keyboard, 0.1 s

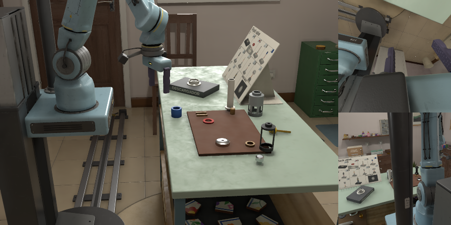R -55 373 1126, -1 100 0, 55 0 -84, 72. Base. Camera 612, 0 39 92, 100 1 0

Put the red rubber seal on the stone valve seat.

> d16 f7 w17 q2
